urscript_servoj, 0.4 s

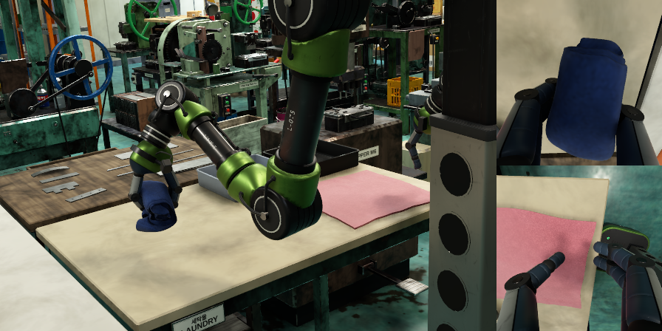R joints 15 -13 135 23 -85 152, 412 -263 90, 4 2 -100, -95 -32 -5, 41, tips 0 -30 145, 12 28 146, -12 28 147. L joints 19 9 116 -40 -107 -124, 456 421 110, 0 0 -100, -6 100 0, 19, tips 0 19 146, 12 -18 147, -12 -18 147. Torso joints 593. Base. Camera -782 717 581, 88 -37 -29, -40 -91 -7
servoj([0.2697, -0.2276, 2.3546, 0.3956, -1.4808, 2.6480]) # right
rq_move(173) # right
set_thumb([0.000, -0.030, 0.145]) # right
set_index([0.012, 0.028, 0.146]) # right
set_middle([-0.012, 0.028, 0.147]) # right
servoj([0.3306, 0.1565, 2.0187, -0.6994, -1.8664, -2.1601]) # left
rq_move(216) # left
set_thumb([0.000, 0.019, 0.146]) # left
set_index([0.012, -0.018, 0.147]) # left
set_middle([-0.012, -0.018, 0.147]) # left
set_torso([0.593])
set_base([0.000, 0.000, 0.0000])

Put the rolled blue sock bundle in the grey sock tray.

set_index([0.012, 0.029, 0.146]) # right
set_middle([-0.012, 0.029, 0.147]) # right
servoj([0.3215, 0.1943, 2.0480, -0.7174, -1.9251, -2.2022]) # left
rq_move(225) # left
set_thumb([0.000, 0.016, 0.145]) # left
set_index([0.012, -0.015, 0.146]) # left
set_middle([-0.012, -0.015, 0.146]) # left
